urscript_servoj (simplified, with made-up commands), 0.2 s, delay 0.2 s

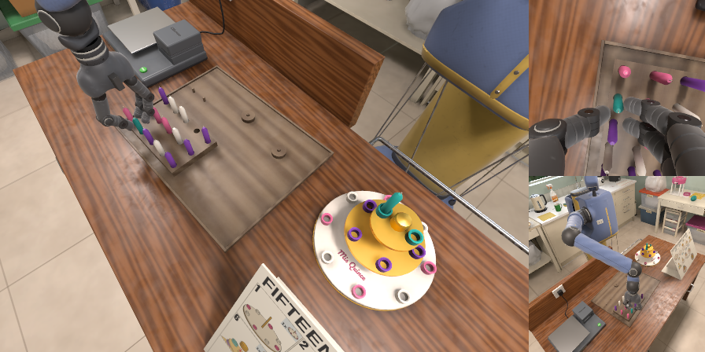R joints 111 32 -131 71 -68 26 -72, 942 -390 89, -1 0 -100, -95 -32 1, 16, tips 0 -20 176, 15 18 179, -15 19 178. Torso joints 575. Camera 898 179 594, -26 -43 -86, -85 52 0
servoj([1.9357, 0.5599, -2.2818, 1.2332, -1.1889, 0.4533, -1.2491])
rq_move(228)
set_thumb([0.000, -0.020, 0.176])
set_index([0.015, 0.018, 0.179])
set_middle([-0.015, 0.019, 0.178])
set_torso([0.575])

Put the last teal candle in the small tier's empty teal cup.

servoj([1.9238, 0.5636, -2.2785, 1.2382, -1.1772, 0.4401, -1.2429])
rq_move(250)
set_thumb([0.000, -0.014, 0.176])
set_index([0.015, 0.011, 0.178])
set_middle([-0.015, 0.011, 0.178])
